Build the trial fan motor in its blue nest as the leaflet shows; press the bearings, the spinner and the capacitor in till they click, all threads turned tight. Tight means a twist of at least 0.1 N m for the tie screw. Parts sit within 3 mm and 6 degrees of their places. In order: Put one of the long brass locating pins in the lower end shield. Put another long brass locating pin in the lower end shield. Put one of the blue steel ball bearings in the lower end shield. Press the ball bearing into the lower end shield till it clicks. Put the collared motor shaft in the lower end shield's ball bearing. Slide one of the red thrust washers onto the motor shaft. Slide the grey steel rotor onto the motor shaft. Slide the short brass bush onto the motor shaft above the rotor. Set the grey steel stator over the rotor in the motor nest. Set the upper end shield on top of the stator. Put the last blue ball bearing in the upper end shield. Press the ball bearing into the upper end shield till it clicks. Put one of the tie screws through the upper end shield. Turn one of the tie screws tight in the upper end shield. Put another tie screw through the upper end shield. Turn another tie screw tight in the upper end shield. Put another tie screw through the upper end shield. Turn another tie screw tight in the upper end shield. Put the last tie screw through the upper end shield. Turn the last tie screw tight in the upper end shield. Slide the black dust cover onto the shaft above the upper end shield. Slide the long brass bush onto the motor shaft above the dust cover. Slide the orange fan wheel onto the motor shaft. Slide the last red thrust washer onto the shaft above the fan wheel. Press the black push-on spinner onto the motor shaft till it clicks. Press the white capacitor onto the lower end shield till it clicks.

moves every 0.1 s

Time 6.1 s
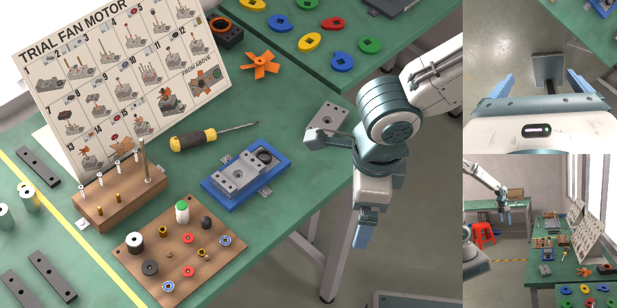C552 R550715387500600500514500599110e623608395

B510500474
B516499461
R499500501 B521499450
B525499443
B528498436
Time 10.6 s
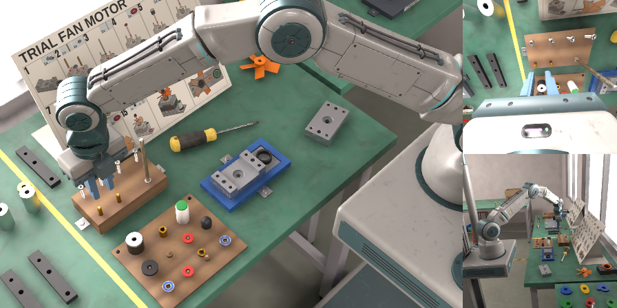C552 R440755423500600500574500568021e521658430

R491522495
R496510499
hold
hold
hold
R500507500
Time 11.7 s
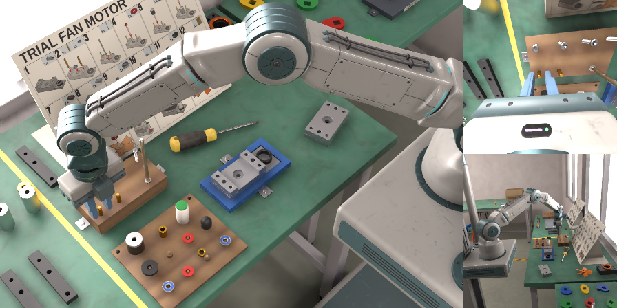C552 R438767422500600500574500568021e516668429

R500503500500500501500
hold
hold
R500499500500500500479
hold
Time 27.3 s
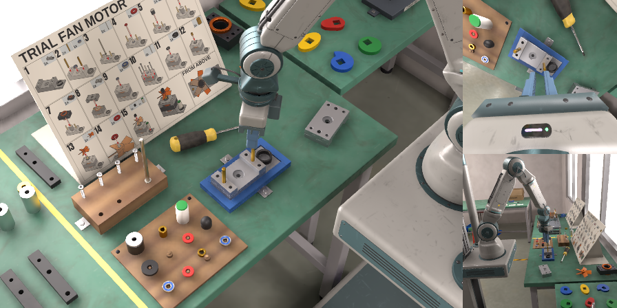C552 R511751450497600501518500598017e563620447

R487517461500500499518
R487520458
R487520457
R487520458499500500500
R488520458
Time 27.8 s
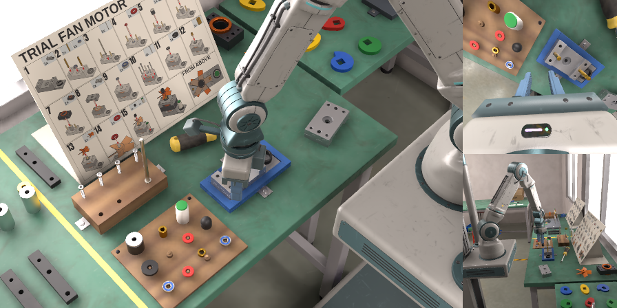C552 R503761428499600500518500598035e548627437

R488519460500500499500
R489517463
R492513472
R495509482
R497504491
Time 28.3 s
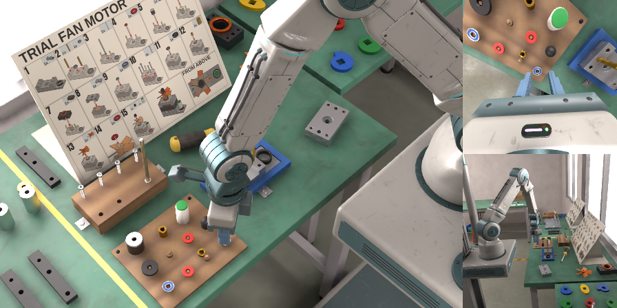C552 R498770411500600501518500598035e539634426

hold
hold
hold
hold
R501508500499500500500
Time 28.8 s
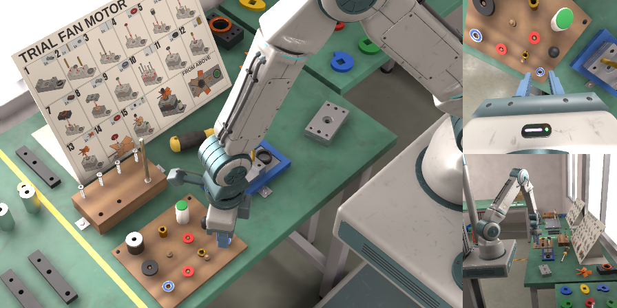C552 R498770410499600500517500598035e538634425

R501515501498500500500
R500514501
R500509500
R501504500
hold
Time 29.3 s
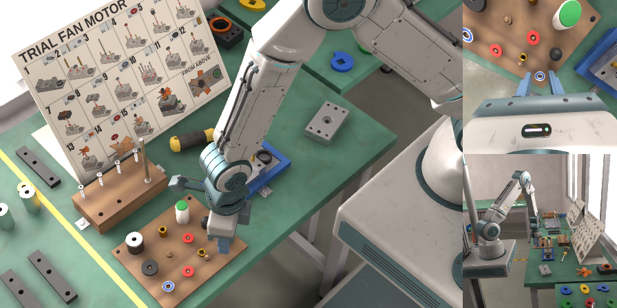C552 R498776410499600499517501598035e535638426

hold
R500500500500500501465
hold
hold
hold
hold
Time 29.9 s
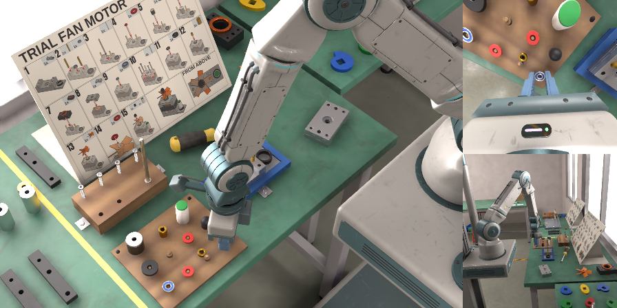C552 R498776410499600499517502598021e535638425

hold
R500491501
R501480503500499500500
R503470512500496500500
R504465523500492499500
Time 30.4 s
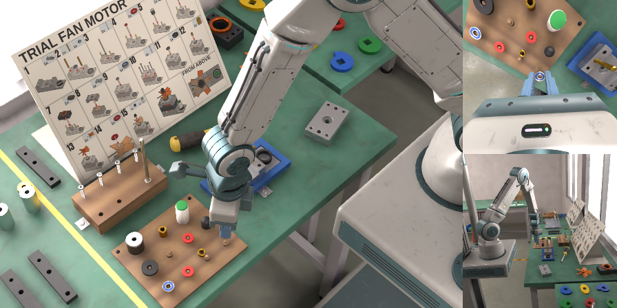C552 R499766414498600499513501599021e540633428

R506467534500489499500
R507472542501488500500
R508479546501488500500
R508486548501488500500
R508493549500488500500
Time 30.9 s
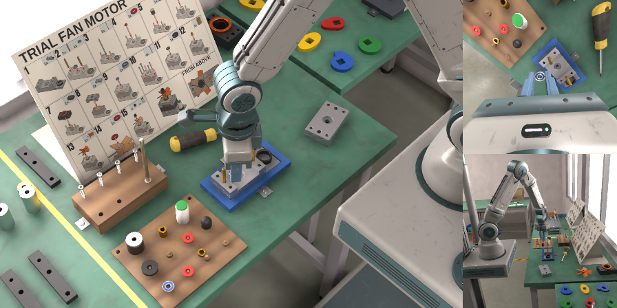C552 R503754437499600500490500600021e554624444

R508501545500489500500
R505515530501492500500
R502528514501494500500
R500528503
R500521499500498500500
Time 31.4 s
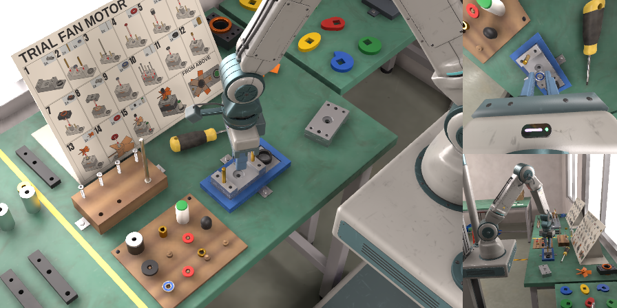C552 R505764448499600500479500598021e551629453

R500511498
hold
hold
hold
hold
R500502500
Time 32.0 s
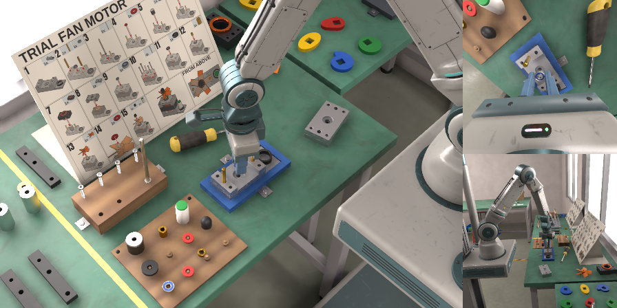C552 R505766448499600500478500598021e549631452

R500505500
R500506500
R501506500
R501505500
R500505500
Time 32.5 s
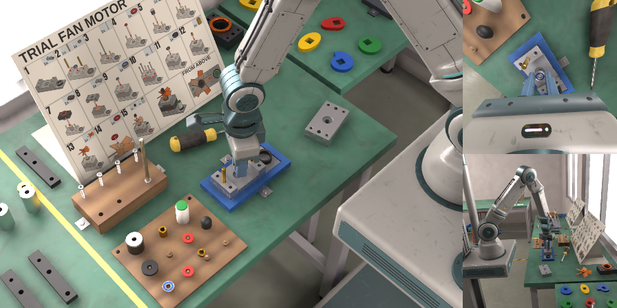C552 R505769448499600500478500598021e547632453

R500506500
R500506500
R500505500
R500505500
R500504500
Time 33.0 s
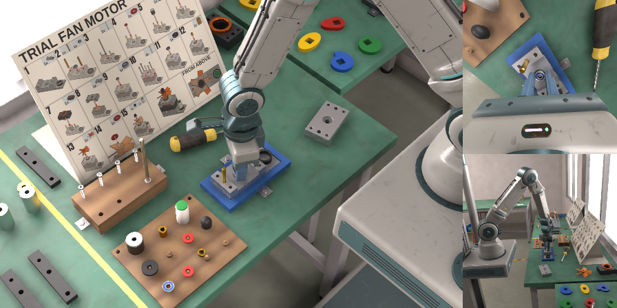C552 R505772448499600500478500598021e544634452

R500502500
hold
hold
R500500500
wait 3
R500500500500500500510
R500500500500500500508
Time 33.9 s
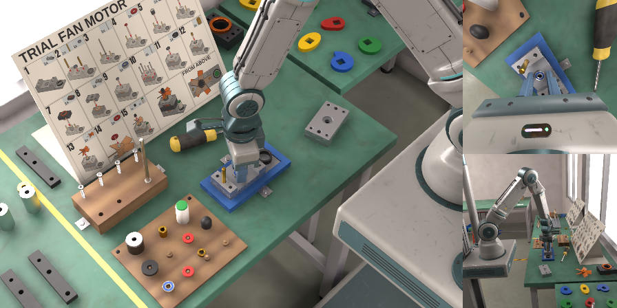C552 R505772448499600500478500598031e544635452

hold
hold
hold
hold
R500495500
R500492500
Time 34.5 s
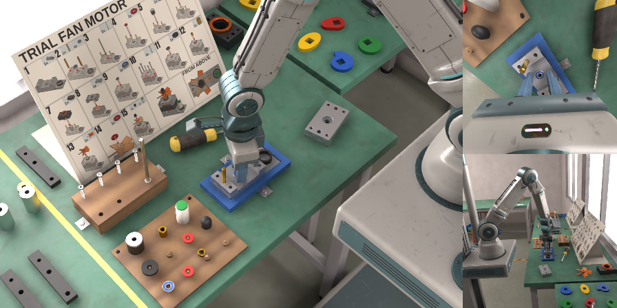C552 R505771448499600500478500598029e545634452

R500494500
hold
hold
R500500500500500500479
hold
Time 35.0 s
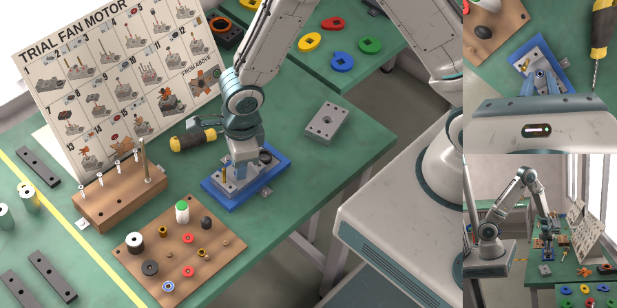C552 R505770448499600500478500597008e546633452

hold
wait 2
R500501500
R500503500
R500506500
R500509500
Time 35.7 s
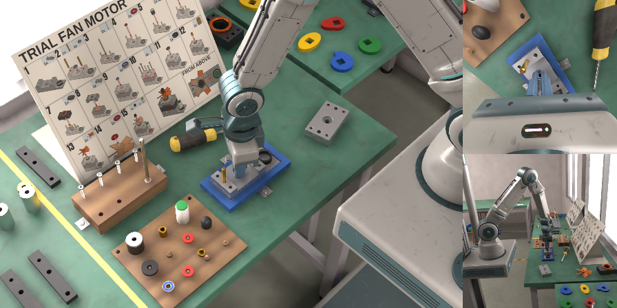C552 R505771448499600500478500598005e545634452

R500510500
R500513500
R500513500
hold
hold
R500504500
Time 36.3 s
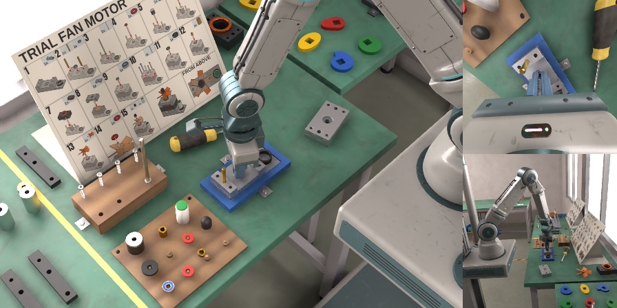C552 R505772448499600500478500598005e544635452

R500494500
R500481500
R499468499
R491463499
R482462498
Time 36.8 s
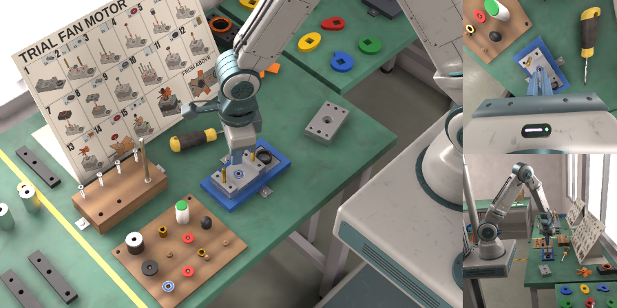C552 R502758447499600500478500598005e552628452

R474462497
R468462496
R464465495
R460469494500500500516
R457474494
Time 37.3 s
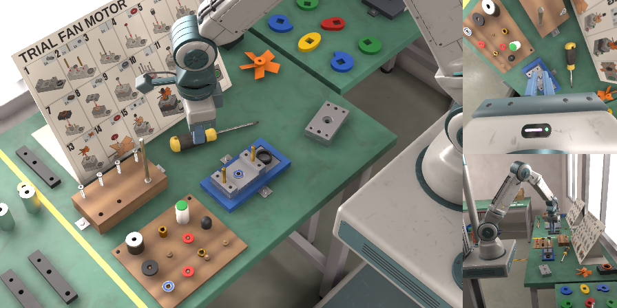C552 R483739445499600500478500598021e554626450

R455479494
R454485494
R457491494
R466496495
R477498497
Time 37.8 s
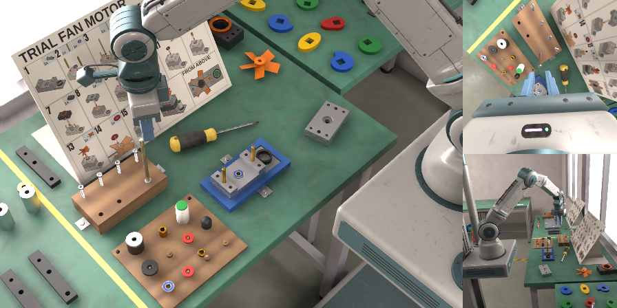C552 R461733442500600500478500598021e542636449

R489499499
hold
hold
hold
R500508500
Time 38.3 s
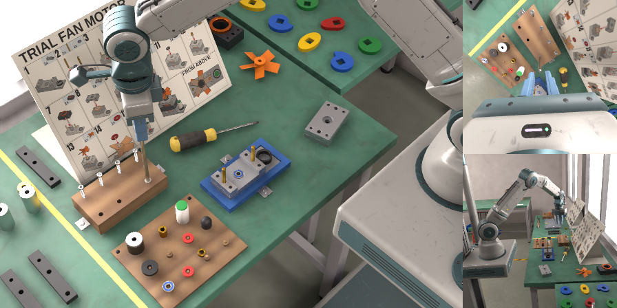C552 R460733442499600500478500598021e540637448

R500517500
R500524500
R500527500
R500527500
R500524500
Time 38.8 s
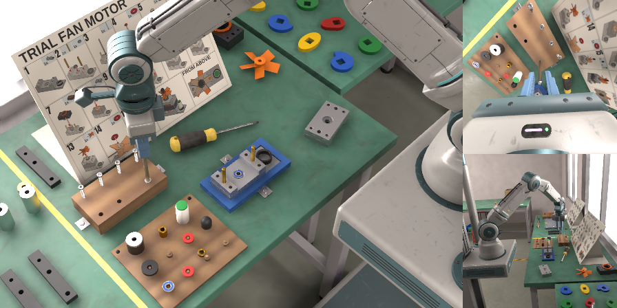C552 R459747442499600500478500597021e535642449

R500516500
R501509500
hold
R500501501
R500500501500500500479
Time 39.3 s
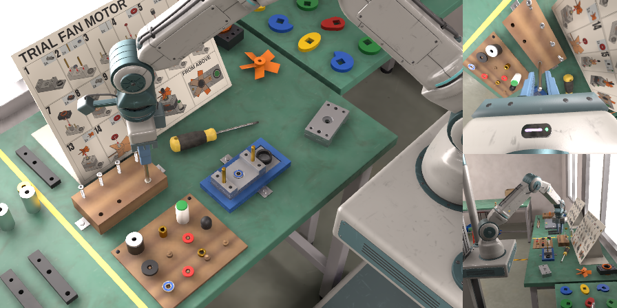C552 R460750442499600500478500598021e534644449

hold
hold
hold
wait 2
R500491500
R500482500
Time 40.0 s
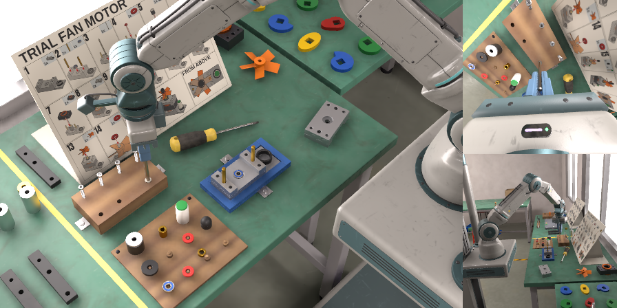C552 R460749442499600500478500598007e534644449

R500474500
R502470500
R508469501
R516471502
R529479503
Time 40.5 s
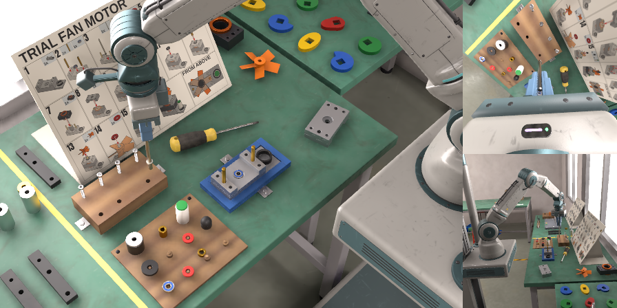C552 R463734443499600500478500598007e542635448

R541491505
R546503506
R545512507
R544517506500500499500
R544518506
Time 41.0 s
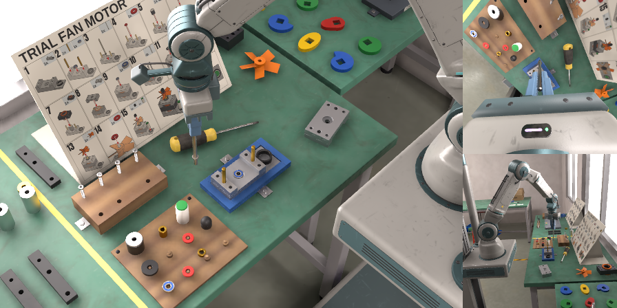C552 R486736445499600500478500598007e557624448

R543516506
R539515506
R529512504
R519508502
R510503501
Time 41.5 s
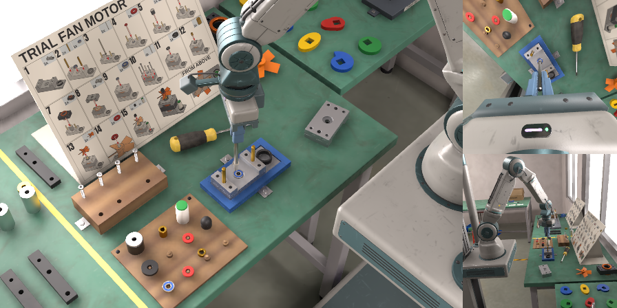C552 R504743447499600500478500598007e564620448

hold
hold
hold
R500501500
R500503501e498502505
R500505501
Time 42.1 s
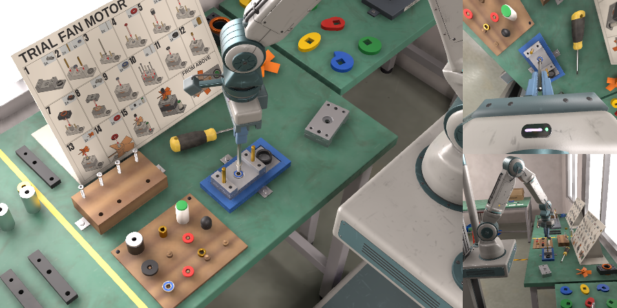C552 R505744448500600500478500598007e564620449

R500506501
R500505500
R500505499
R500506500
R500506500
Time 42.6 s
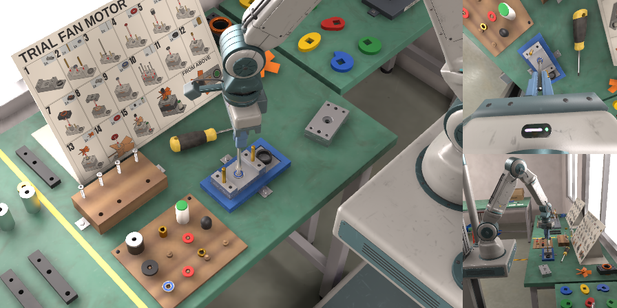C552 R505747448500600500478500598007e562621450

R501505500
R501505500
R500505500
R500505500
R500506500
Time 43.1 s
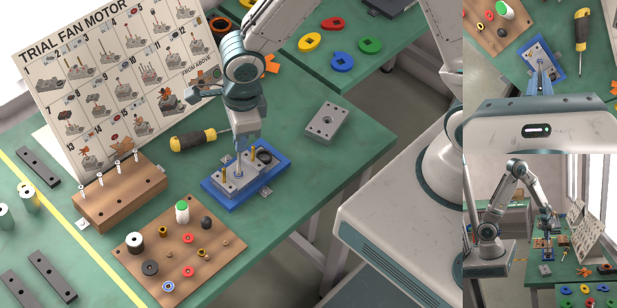C552 R505750448500600500478500598007e560623450

R501506500
hold
R500501500500500500500
hold
hold
R500501500500500500510
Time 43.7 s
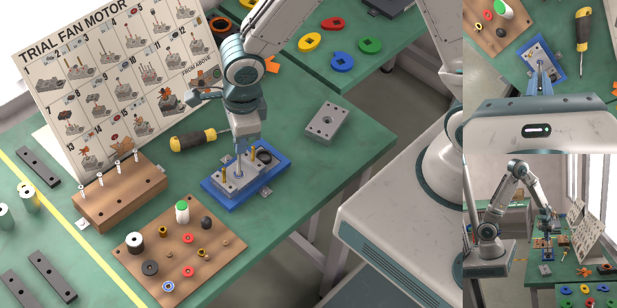C552 R505752448499600500478500598007e559623451

hold
hold
hold
hold
hold
R500491501
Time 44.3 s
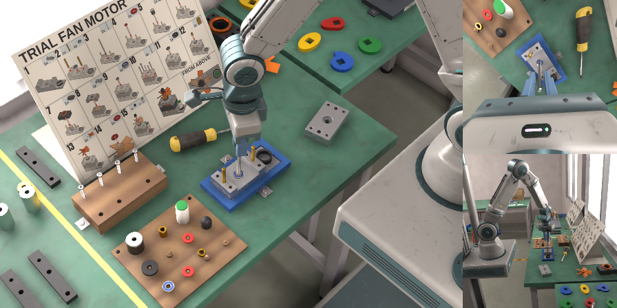C552 R505752448499600500478500598017e559623451

R500482501
R501474500
R500469500
R500466499
R499468497
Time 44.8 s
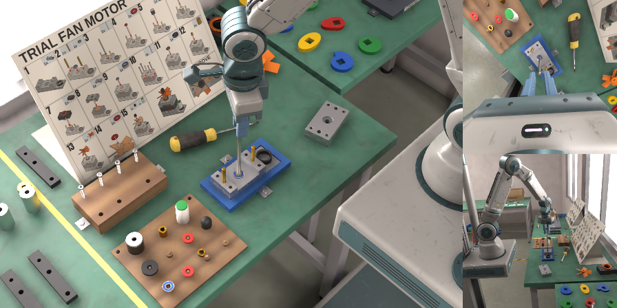C552 R505738448499600500478500598017e568617447

R493476488500499498500
R485484479501497496500
R478492469501496494500
R474498462502495493512
R472501460502495492500
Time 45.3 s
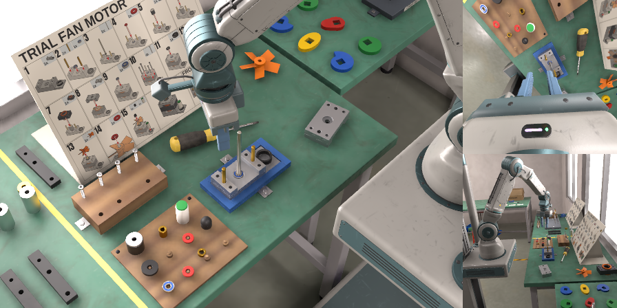C552 R495730433509600503472500596029e562619443

R472503460502495492500
R474510462503494492500
R476518465503493492500
R480529471503494492500
R485538479503495493500
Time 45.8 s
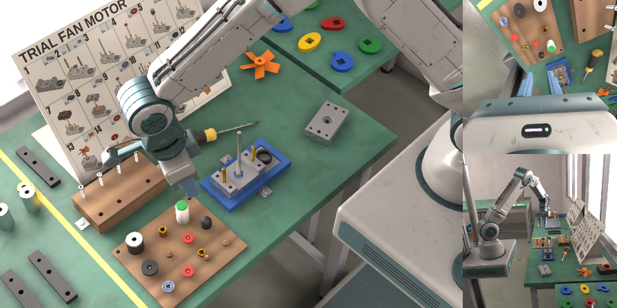C552 R481740414524597510461500592029e539634437

R491544487502495495500
R496547493502496495500
R500547499502496496500
R501544500502497497500
R501533501501498497500e485524499
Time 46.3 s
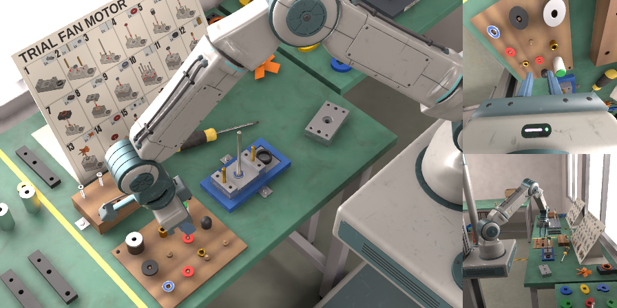C552 R480764412531594515455501589029e524652432

R500522501501498498500e490518501
R500510501
hold
R501500500
hold
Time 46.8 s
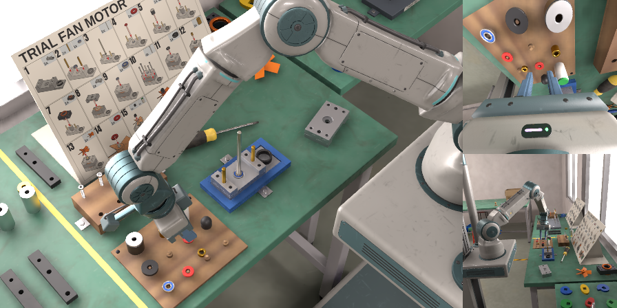C552 R480768412532593516454500589029e522657432

R500501500
R500505500
R501511500501500500500
R501516500
R500516499
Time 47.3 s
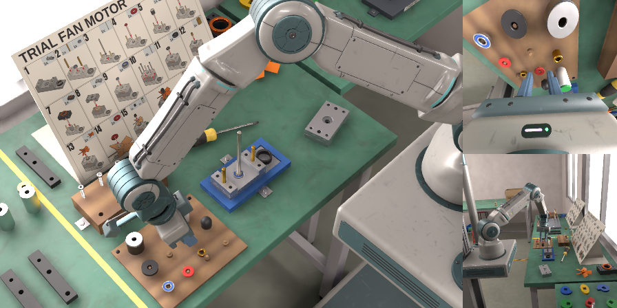C552 R480774412532593517454500589029e520660431

R500511500
R500506500
hold
hold
R500500500500500500471
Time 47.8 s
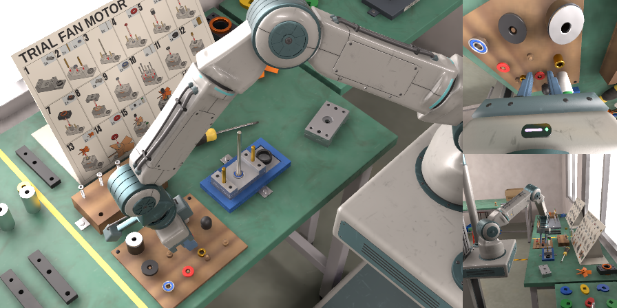C552 R480776412532593517454500589027e519662431

hold
hold
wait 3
R500490500
R501479502
R505467507
